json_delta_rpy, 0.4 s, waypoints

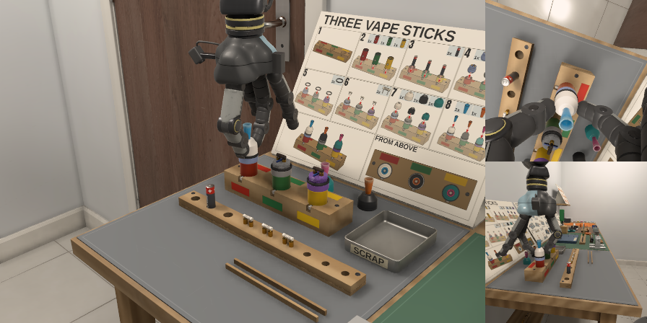R 662 278 101, 1 0 -100, 93 38 0, 25, tips 0 -25 175, 30 106 172, 0 23 178, -30 105 172. Camera 145 -393 448, 54 73 -42, 79 -61 -3

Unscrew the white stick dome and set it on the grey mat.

{"arm": {"position": {"x": -2.7, "y": 1.9, "z": -0.4}, "rotation": {"roll": 0.2, "pitch": 0.0, "yaw": 45.9}, "grip": 0.07, "thumb": {"thumb_x": 0.0, "thumb_y": 14.0, "thumb_z": -4.9}, "index": {"index_x": 0.0, "index_y": 2.5, "index_z": -1.5}, "middle": {"middle_x": 0.0, "middle_y": -23.0, "middle_z": -9.1}, "ring": {"ring_x": 0.0, "ring_y": 3.0, "ring_z": -1.0}}}
